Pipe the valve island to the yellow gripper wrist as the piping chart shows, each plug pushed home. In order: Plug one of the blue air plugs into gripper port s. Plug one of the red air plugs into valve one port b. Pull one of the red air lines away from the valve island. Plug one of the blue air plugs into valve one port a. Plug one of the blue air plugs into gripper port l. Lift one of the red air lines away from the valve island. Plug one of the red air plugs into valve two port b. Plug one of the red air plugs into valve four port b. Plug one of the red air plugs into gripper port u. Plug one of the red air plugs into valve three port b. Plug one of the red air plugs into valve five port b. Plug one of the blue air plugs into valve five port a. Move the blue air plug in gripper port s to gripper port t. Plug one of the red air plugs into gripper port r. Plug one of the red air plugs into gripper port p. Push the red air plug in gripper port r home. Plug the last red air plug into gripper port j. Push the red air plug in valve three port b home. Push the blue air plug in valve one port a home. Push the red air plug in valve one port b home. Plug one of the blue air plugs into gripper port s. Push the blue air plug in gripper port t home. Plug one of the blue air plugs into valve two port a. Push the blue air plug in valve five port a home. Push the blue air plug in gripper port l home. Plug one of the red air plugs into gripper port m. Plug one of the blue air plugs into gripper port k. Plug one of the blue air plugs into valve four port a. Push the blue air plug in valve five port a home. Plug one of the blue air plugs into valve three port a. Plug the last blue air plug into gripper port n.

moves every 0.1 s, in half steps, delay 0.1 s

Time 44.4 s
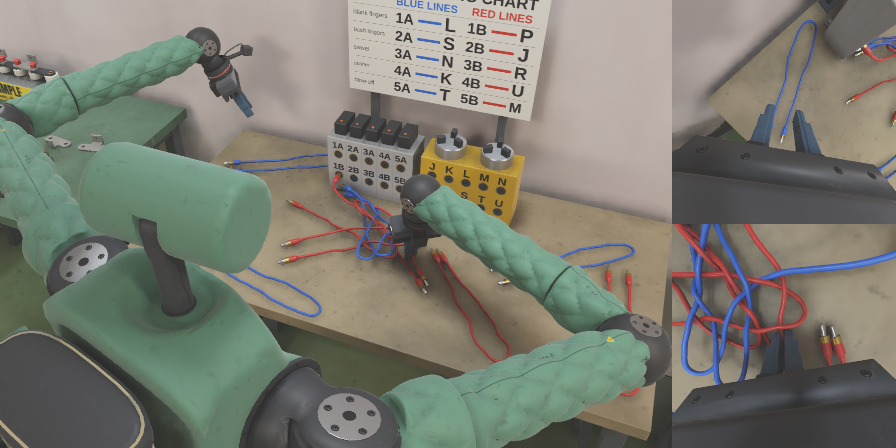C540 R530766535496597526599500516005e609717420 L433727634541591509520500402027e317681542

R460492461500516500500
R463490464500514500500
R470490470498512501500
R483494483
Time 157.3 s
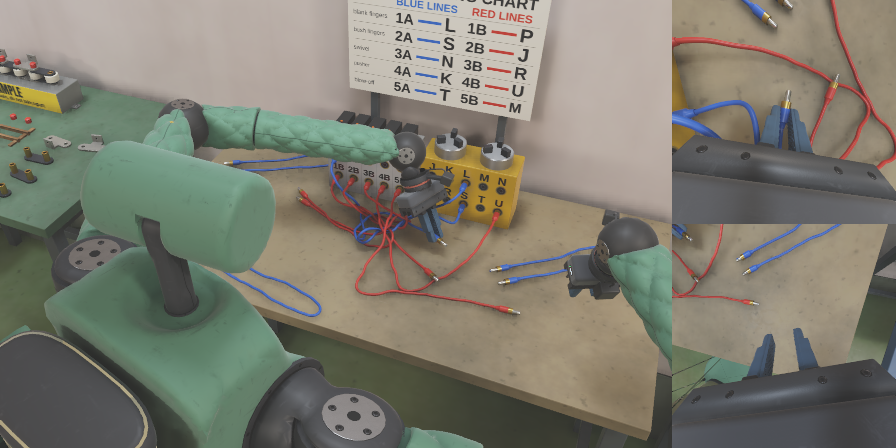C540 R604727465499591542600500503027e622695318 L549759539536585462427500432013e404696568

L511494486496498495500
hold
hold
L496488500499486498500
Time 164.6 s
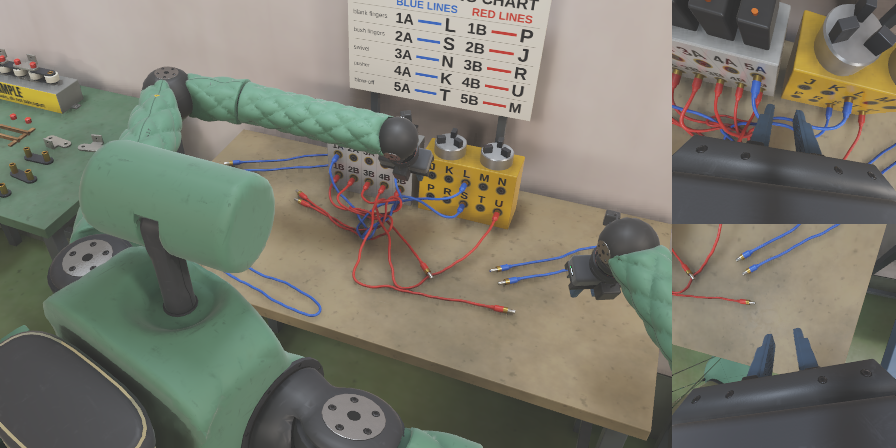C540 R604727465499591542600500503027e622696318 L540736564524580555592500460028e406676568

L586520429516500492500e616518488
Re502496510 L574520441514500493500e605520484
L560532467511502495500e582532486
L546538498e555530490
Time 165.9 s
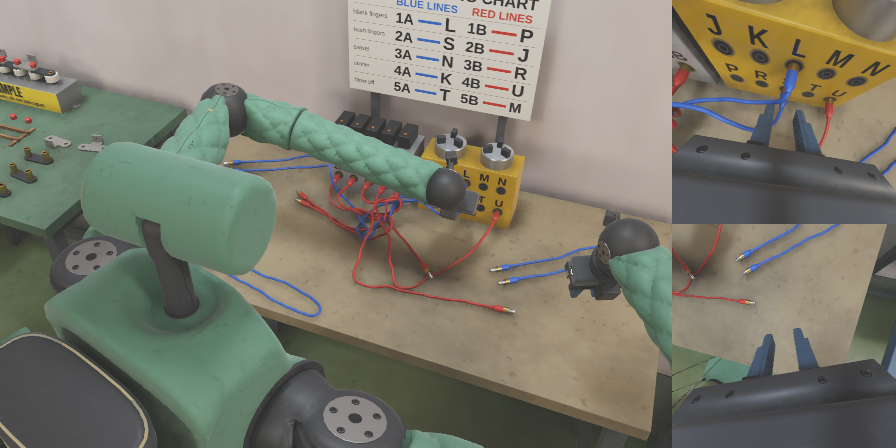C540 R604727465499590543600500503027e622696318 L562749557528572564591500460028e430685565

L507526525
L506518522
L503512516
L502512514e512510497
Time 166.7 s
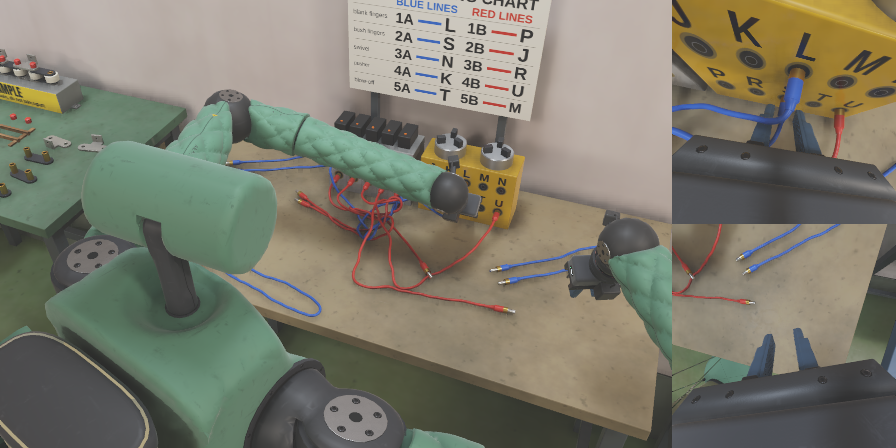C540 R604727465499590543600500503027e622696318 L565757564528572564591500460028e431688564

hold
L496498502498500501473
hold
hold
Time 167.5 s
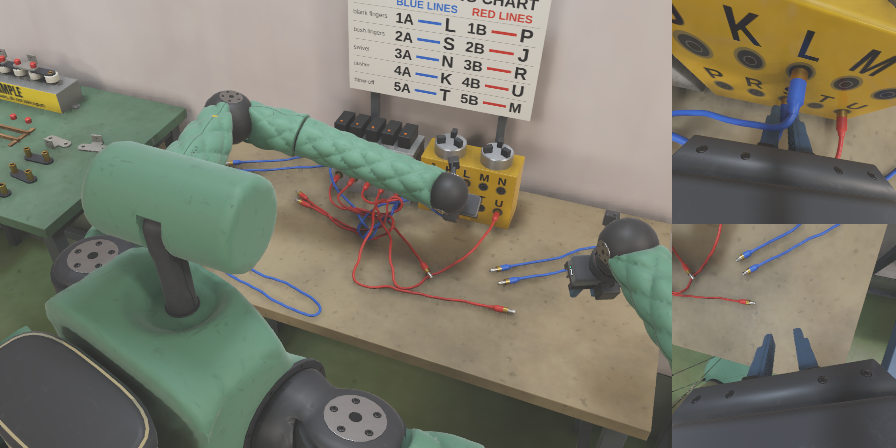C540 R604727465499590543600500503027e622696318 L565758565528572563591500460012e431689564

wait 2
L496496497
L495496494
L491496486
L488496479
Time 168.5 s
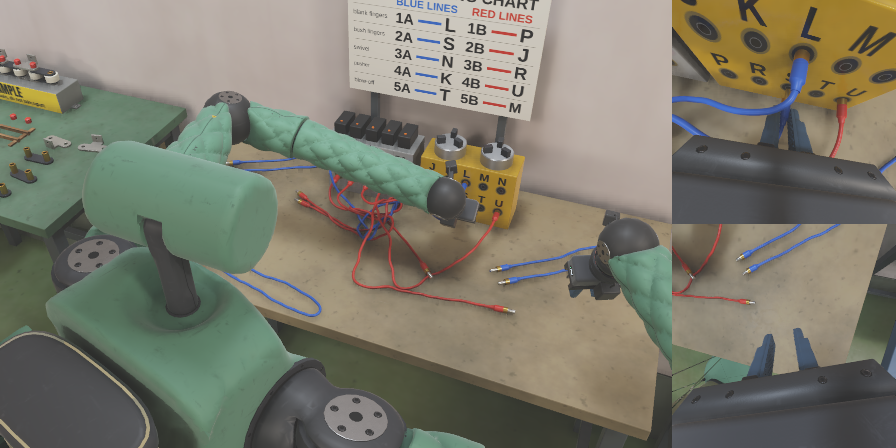C540 R604727464499590543600500503027e622695318 L562757559528572563591500459012e430689564

Le510500498
L496498497
hold
hold
hold
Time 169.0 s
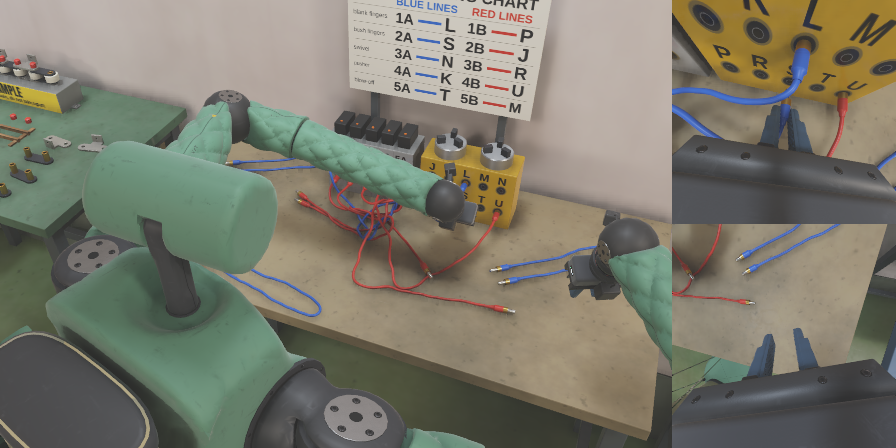C540 R604727465499591543600500503027e622696318 L562758558528572563591500459012e430688564

hold
L511496495
L524498491502500499500
L533498486
L533498486502500499500
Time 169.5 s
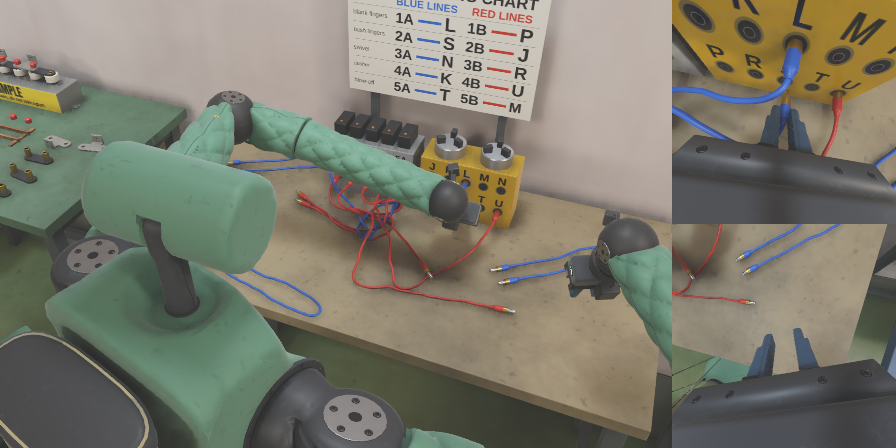C540 R604727465499591543600500503027e622696318 L566758557528572564591500459012e434689563

L532496487502498499500
L527498492e542504487
Re503506512 L516498492501500497500e526504490
hold
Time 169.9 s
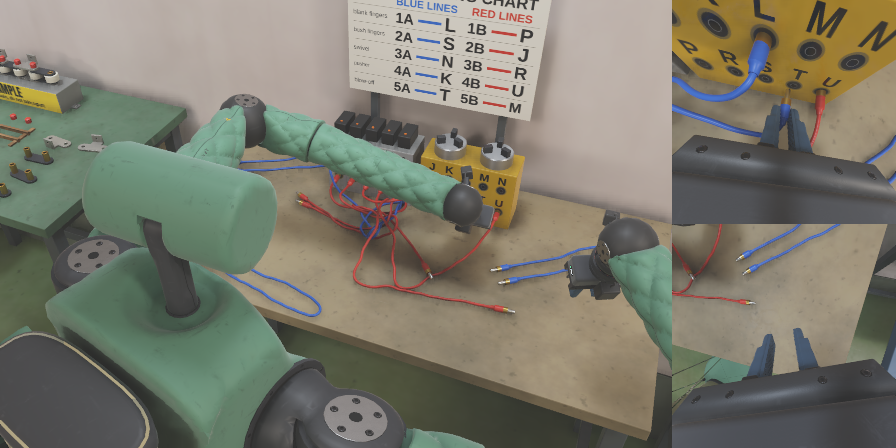C540 R604727465499590543600500503027e622697318 L571758555528571565592501460012e440689562

hold
hold
hold
hold
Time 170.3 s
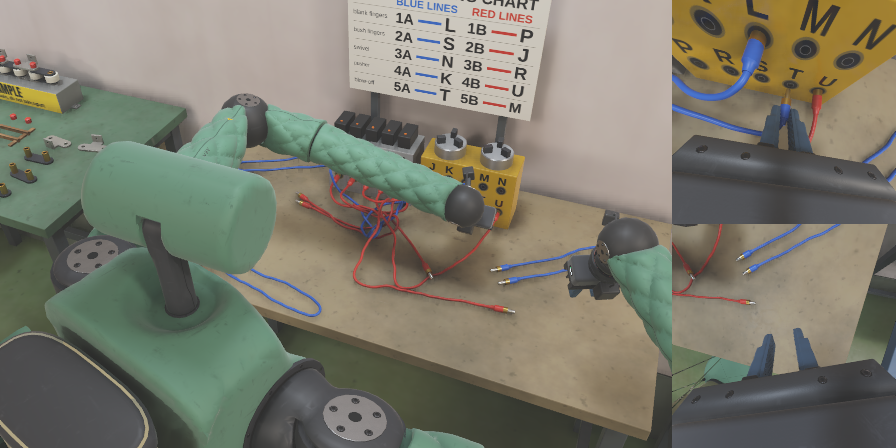C540 R604727465499591542600500503027e622696318 L572758555528571564591500460012e440689562

L503496501
L505496506500498500500
L506498508
L505498506
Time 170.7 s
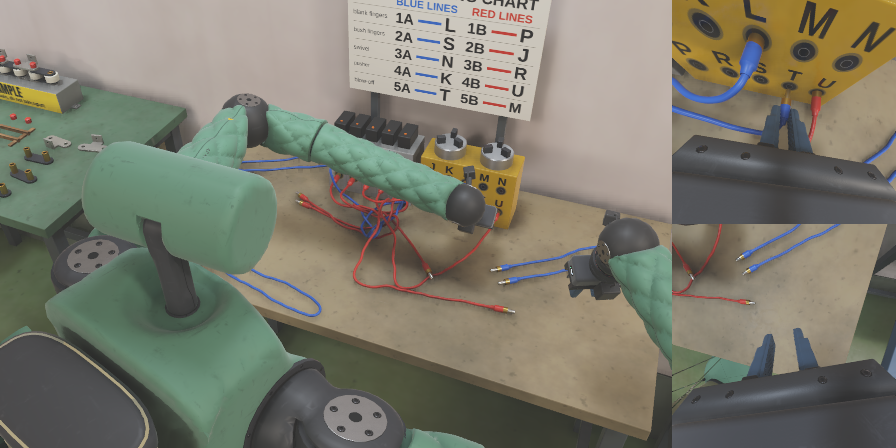C540 R604727465499590543600500503027e622696318 L572758556527571565592501460012e441689561

L505498506
L506496508
L506498508
L504498509
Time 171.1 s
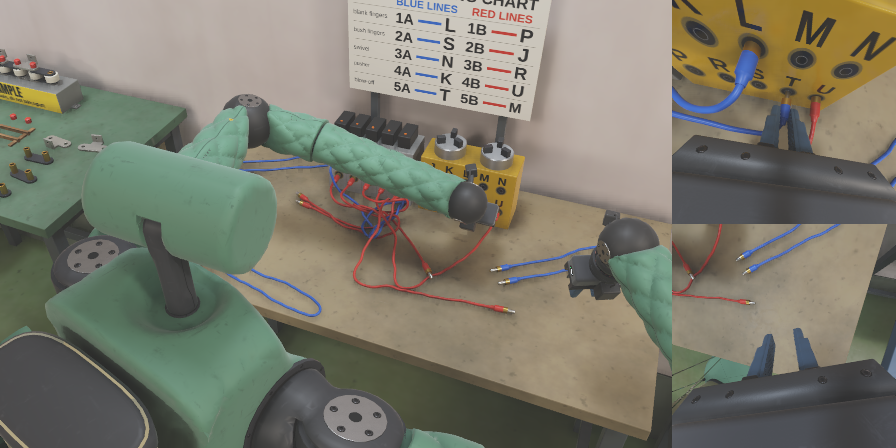C540 R604727465499590543600500503027e622696318 L573758558527571564592501460013e441690561

L505498511
L505498511
L505498511
L507498514
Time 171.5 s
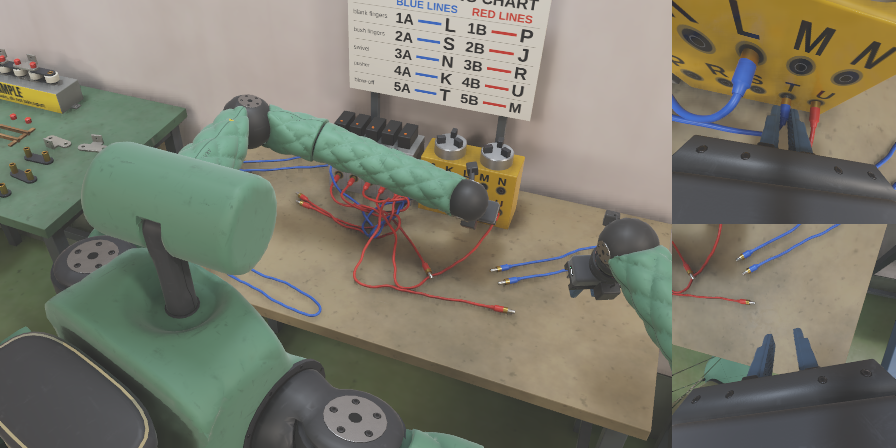C540 R604727465499590543600500503027e622696318 L574758560527572564592501460013e441690561

L508498516
L508498516
hold
hold
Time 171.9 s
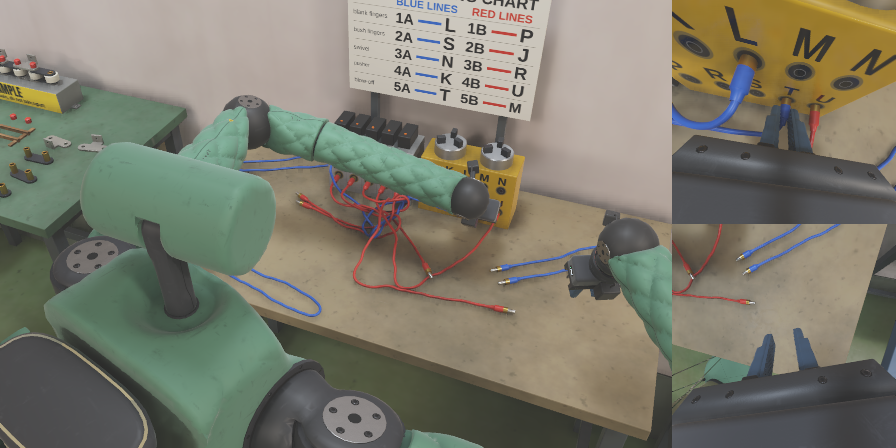C540 R604727465499590543600500503027e622696318 L574758561527572564592501460013e441690561

L502498504e507502497
Re502504508 L498498496e512502497
L497498495
hold
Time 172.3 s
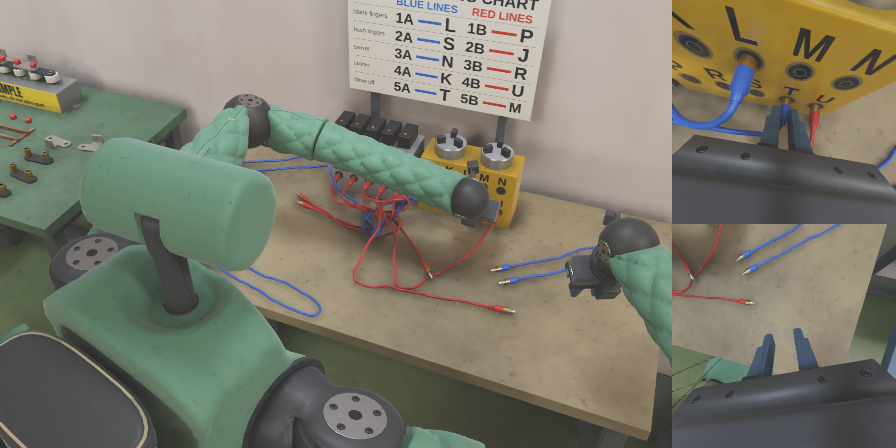C540 R604727465499591542600500503027e622696318 L574758561528571565592501460013e441689561

hold
hold
L497496499500500500500
hold
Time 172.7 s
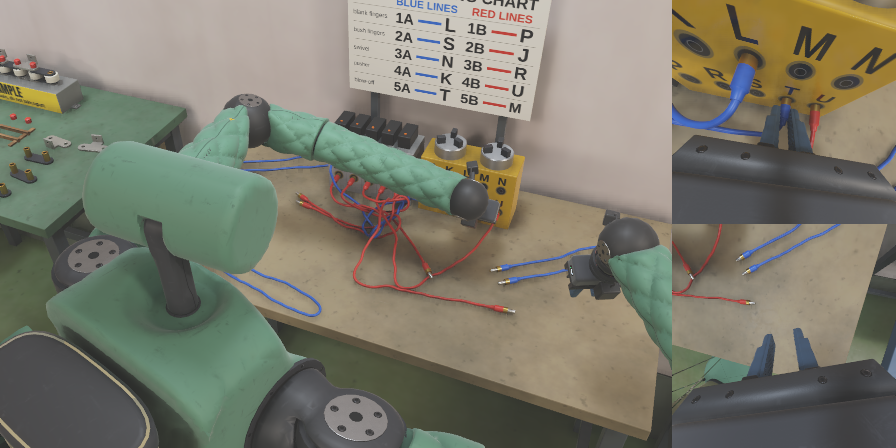C540 R604727465499590543600500503027e622696318 L574758561528571565591501459013e441689561

hold
L496496497
L496496497502498499515
hold
hold
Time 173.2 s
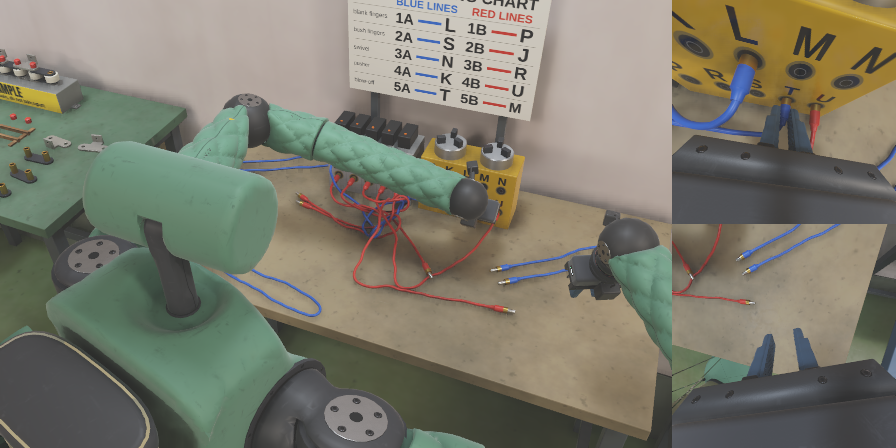C540 R604727465499591543600500503027e622696318 L574758561528571565591501459023e441689561

hold
L497496499
L491482486497498499500
L485464467
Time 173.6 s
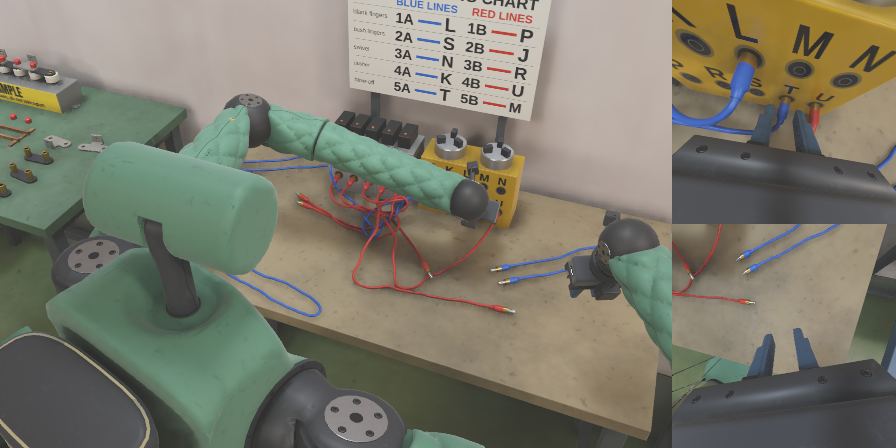C540 R604727465499590543600500503027e622696318 L574757560528571565592501460028e441689561

L478442448499500498500e503478501
L471428438e498468501
L469430439498512501500e488468503
L473444451496526502500e469474510
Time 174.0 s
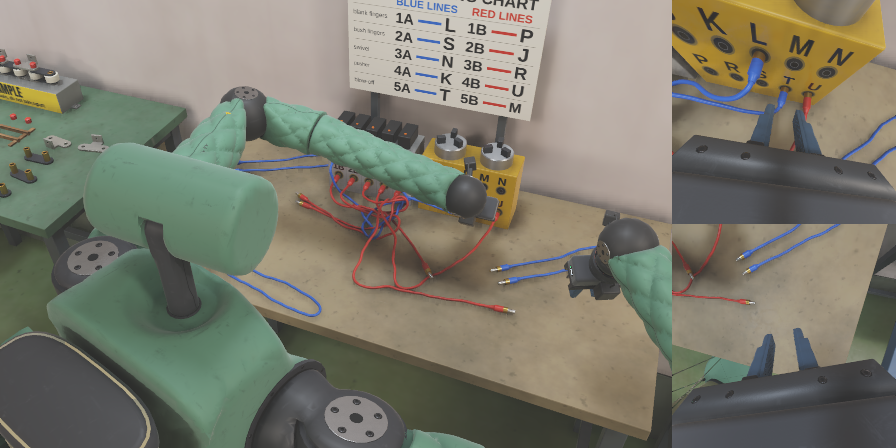C540 R604727465499590543600500503027e622696318 L570746549529571564591500459028e438682562

Re503506512 L475462465495542503500e448484516
L479476474494556505500e433488516
Re504516509 L479490479494562507500e429498518
L482484480494564505500e433494514
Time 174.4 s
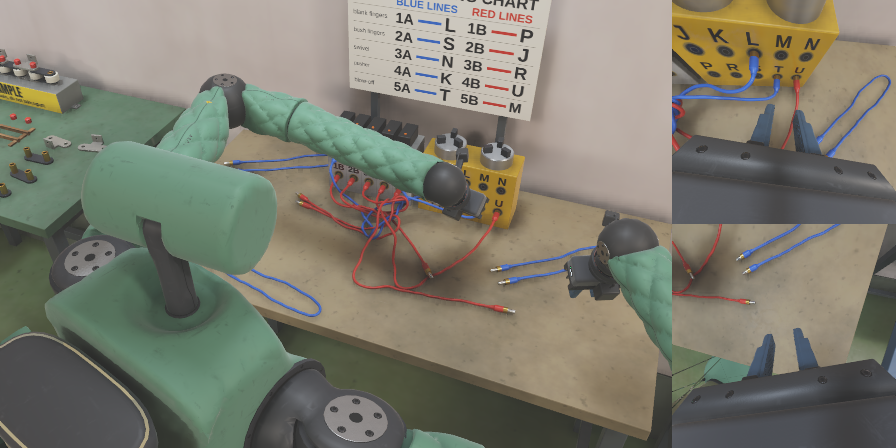C540 R604727465498591543600500503027e622697318 L565739542545574549573501432028e424678566

Re502494508 L479488479494564505500e433488512
L475498479494564507500
L475498481495566509500
L477492480497566508500
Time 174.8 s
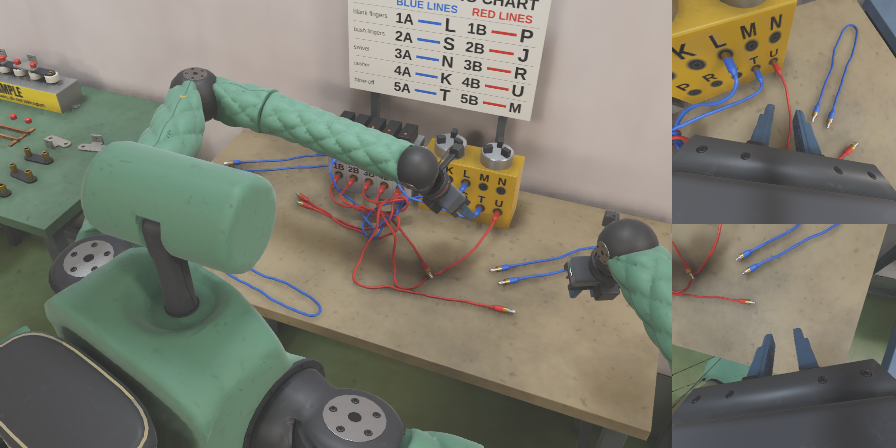C540 R604727465499591543600500503027e622696318 L561738537558578522535501406028e410675567

L475498479497564508500
L471498481499564507500e478500501
L471498481499564507500e487506501
L471498481502564508500e496516502
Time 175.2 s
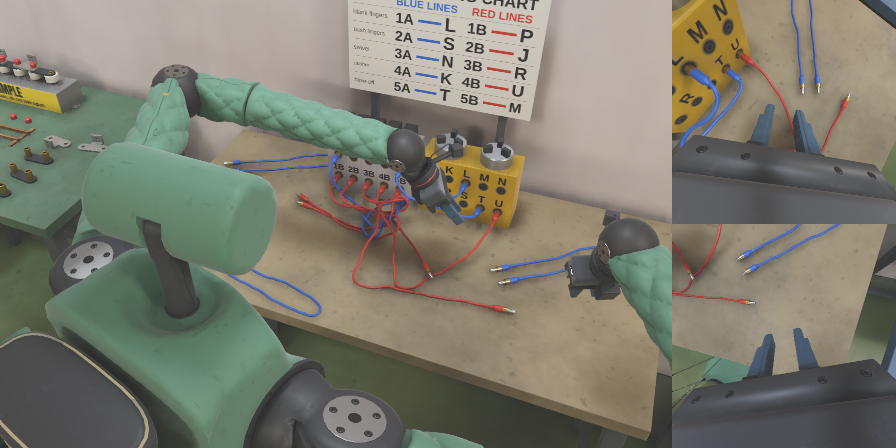C540 R604727465499591543600500503027e622695318 L556738533557582494489500401028e403674568

L469502481502564508500e501526502
L469504481503564507500
L467510482503564507500
L467514482505566506500
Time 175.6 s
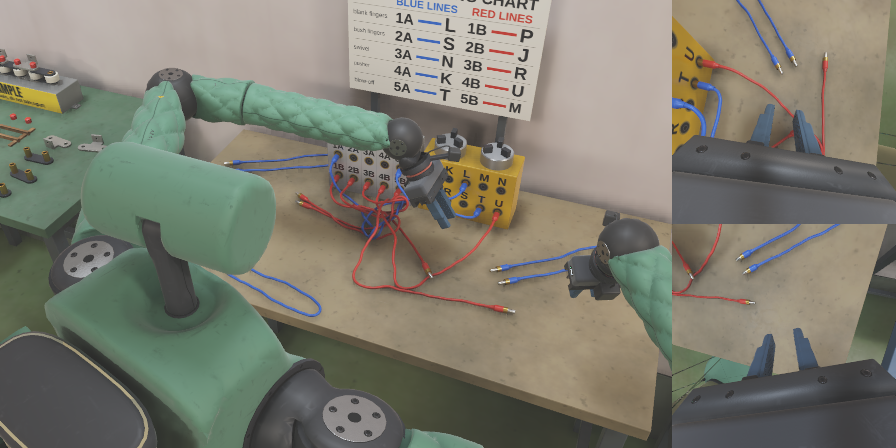C540 R604727465499591543600500503027e622696318 L550739529544585472446500416028e402679568

L466524483505564506500e529532500
Re503506512 L466532483507562506500e531526501
L467542487506560504500e535528499
L471552489506554504500e532532498
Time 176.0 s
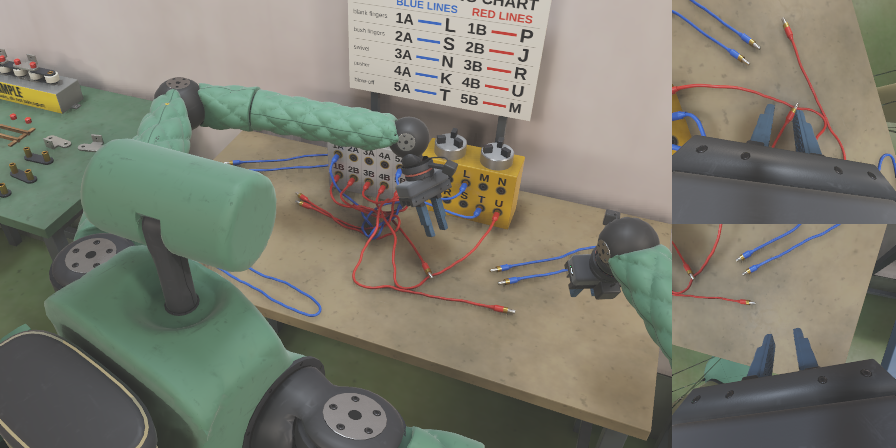C540 R604727465499591542600500503027e622696318 L544745526524588460414500449028e406684568

L479552492505538502500
L489554496503518501500
L495536498
L496514500
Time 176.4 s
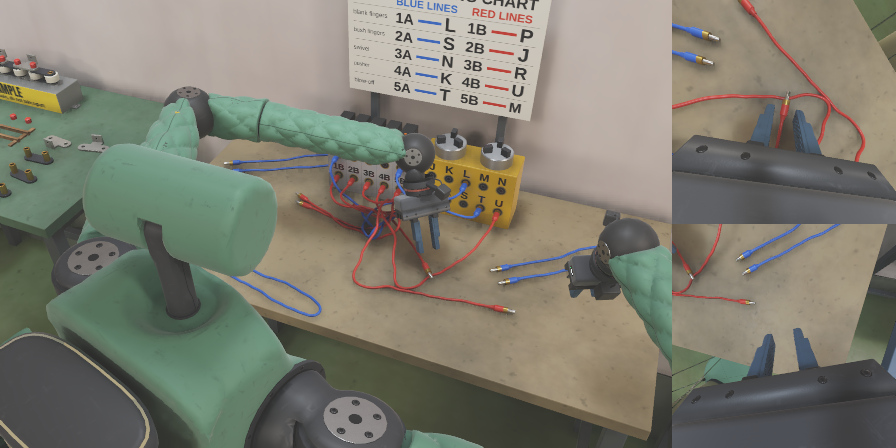C540 R604727465499590543600500503027e622696318 L541756524513589457405500470028e409690568

hold
L497498499
hold
hold
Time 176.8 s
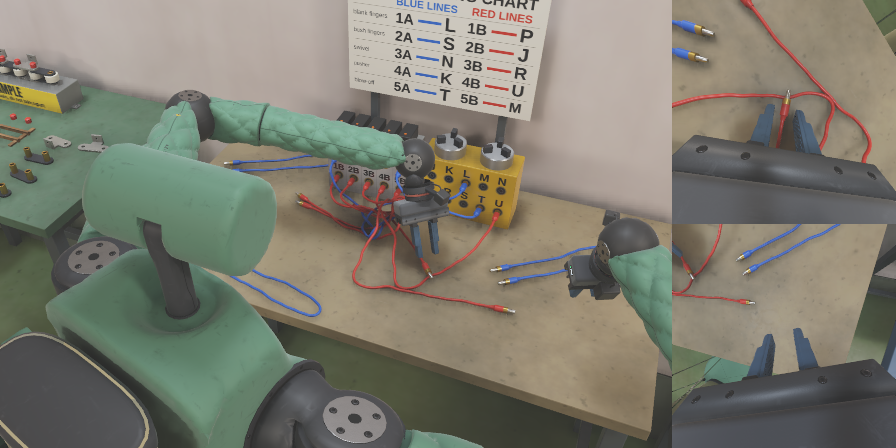C540 R604727465499590543600500503027e622696318 L540757524513590458405500470028e409690568

L496512491500502500500
L495524485502504499500
L497526484
L498518492
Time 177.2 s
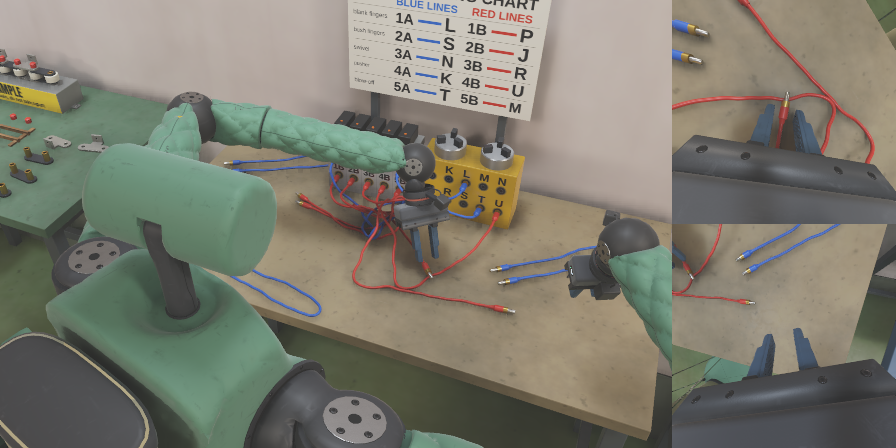C540 R604727465499591542600500503027e622696318 L540761522513590458404500472028e410692568

L498514496500500500500e514510498
L497514499e514508498
L497514499
L496514497
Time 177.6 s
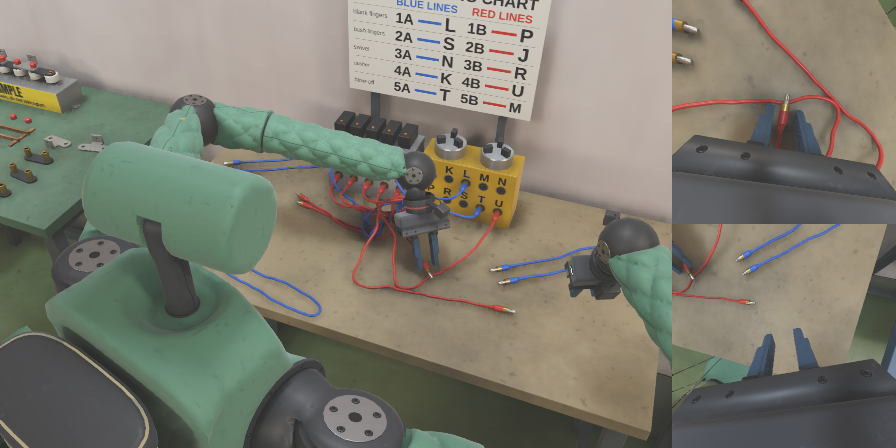C540 R604727465499591543600500503027e622695318 L540765522512590458404500472028e411693568

L497508499
L497504499
hold
L497496499500500500473
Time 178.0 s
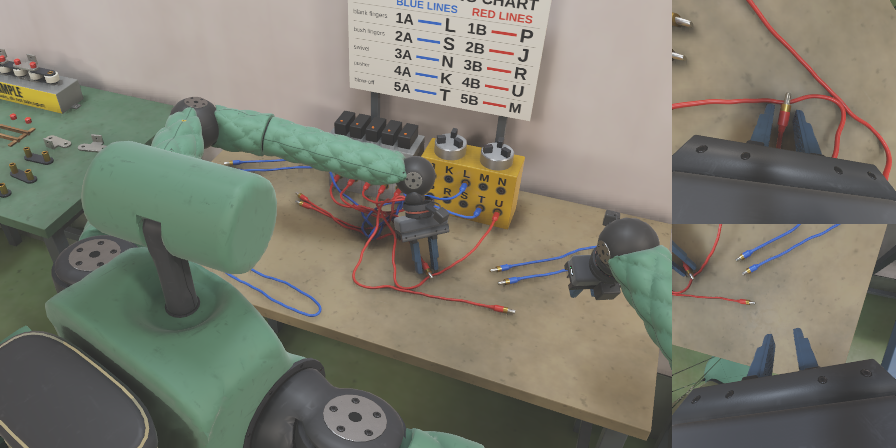C540 R604727465499591543600500503027e622695318 L540767522512590458404500472028e411694567

L497496499
hold
hold
hold
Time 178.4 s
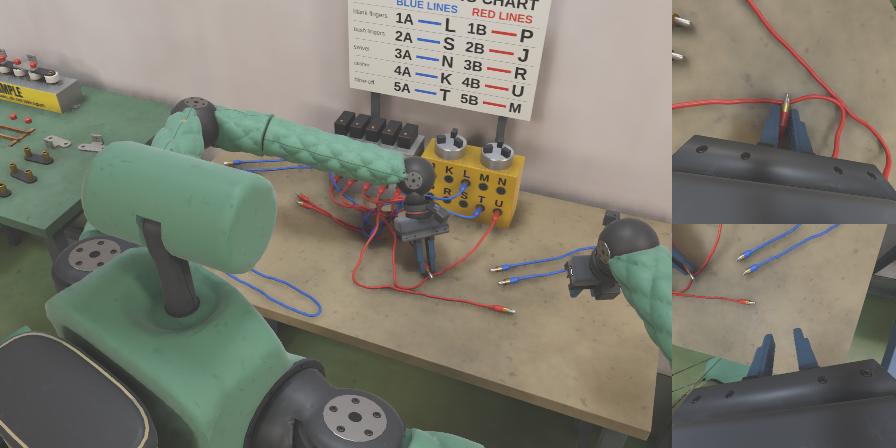C540 R604727465499591543600500503027e622695318 L540767521512590458404500472013e411694567

hold
L496470502
L495444503500498500500
L488432488500490500500e490470502
L480442472500478500500e486468502
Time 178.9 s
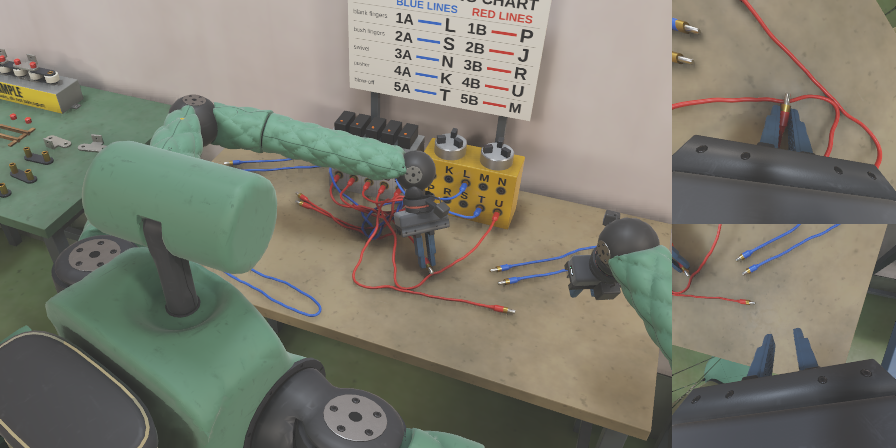C540 R604727465499590543600500503027e622695318 L540760522513590458404500471013e409690568

L478458457499464498500e472476502
L477480451497456499500e472488502
L486488465497448499500e477488502
L494494483497440499500e480488500
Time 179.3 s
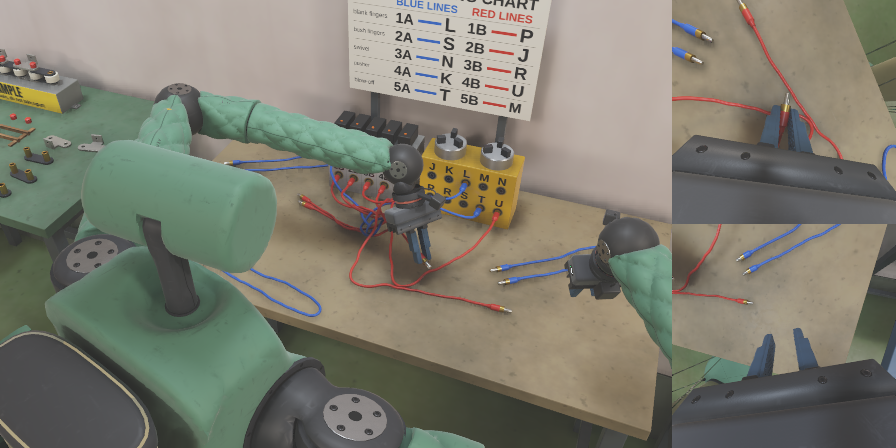C540 R604727465499590543600500503027e622695318 L536753514524590463416500446013e401684568

L502490499496438497500
L505490506498436496500
L507490514499436498500
L507490519499434498500
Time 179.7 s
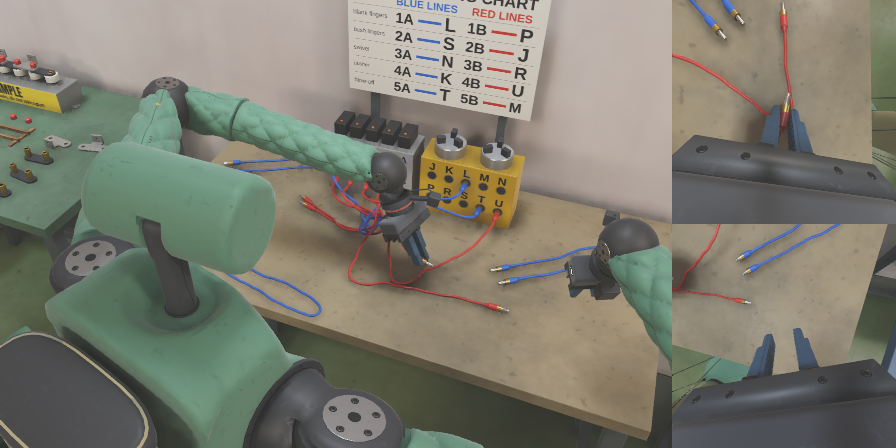C540 R604727465499590543600500503027e622696318 L537751515540589479453500412013e397680568

L508492521498436496500e504490500
L506492522498436496500
L505492524499436498500
L505492524499436498500
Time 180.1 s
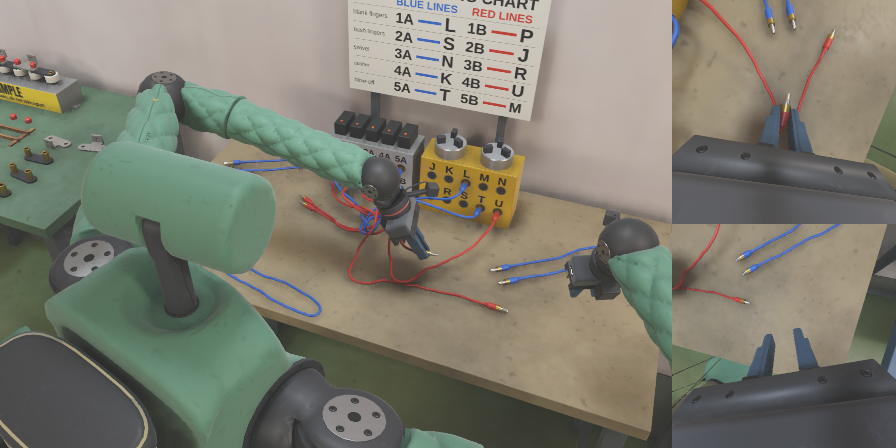C540 R604727465499590543600500503027e622695318 L538750519547588496491500400013e397678568

L505492524501434497500
L503492525502436499500e539502499
L501490526502436499500e543498497
Re503508512 L502490528501434497500e546502498
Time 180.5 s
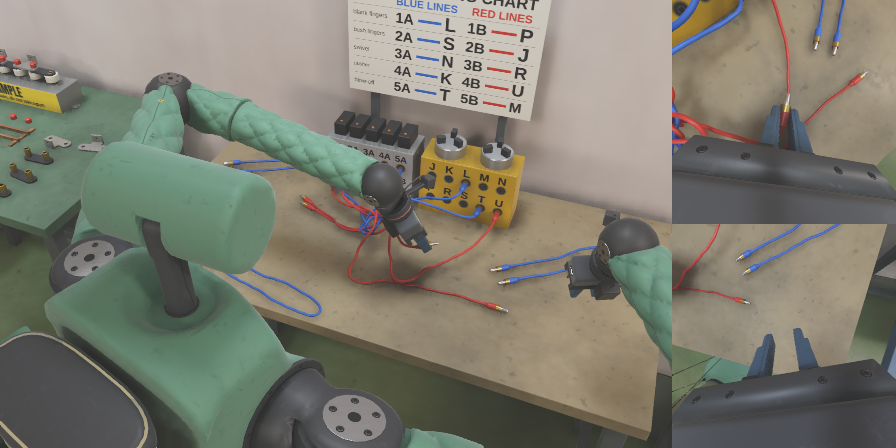C540 R604727465499591542600500503027e622696318 L539749525545588517536500407013e403678568

L505490533501434497500e549508497
Re503496512 L510488544502434499500e555504499
L515494564502436499500e553506495
Re502498510 L525490581502440499500
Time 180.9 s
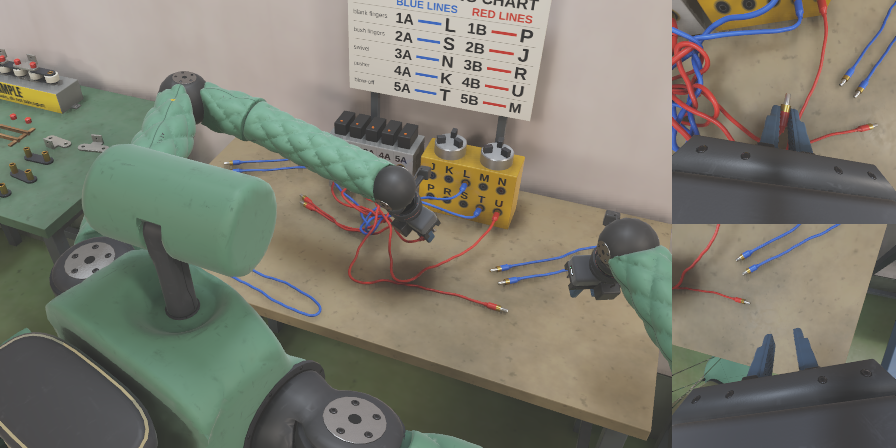C540 R604727465499591542600500503027e622696318 L541748533534587536573500432013e412678567

L527502585502452499500
L528504582502466499500
L522518571503480501500
L521518559
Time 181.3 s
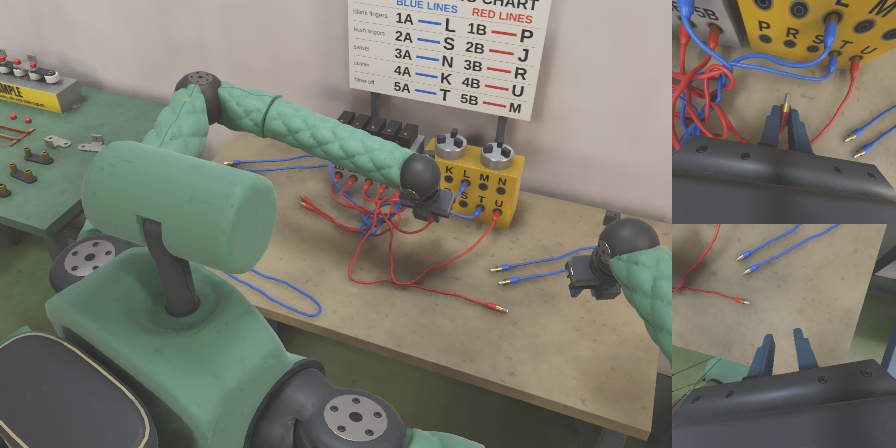C540 R604727465499591542600500503027e622696318 L547748550521586545591500458013e418680567

L519510549500498500500
L519502549
L518502547e516506497
Re501506513 L517510541
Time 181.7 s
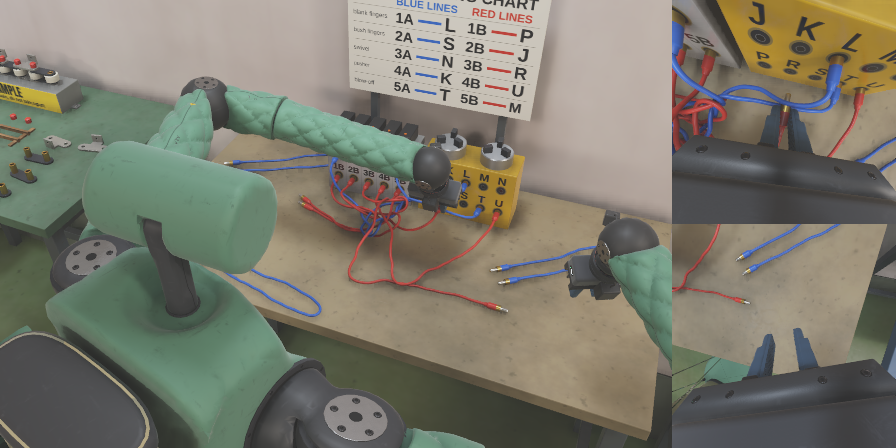C540 R604727465499591543600500503027e622696318 L551751560520587546591500460013e420681566

L510526526e521520497
L505538515
L500540509
L503516505
